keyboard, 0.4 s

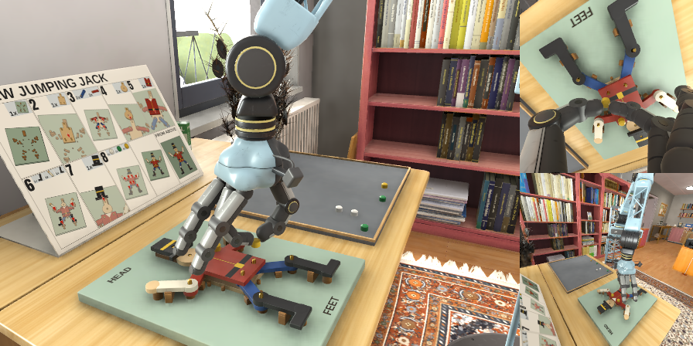R -13 338 591, -2 100 -1, -84 -2 -53, 8, tips 0 -17 158, 30 114 165, 0 14 160, -30 115 164. Base. Camera 421, 0 35 94, 100 1 0

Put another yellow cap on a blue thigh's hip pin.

> a3 f12 s4 x8
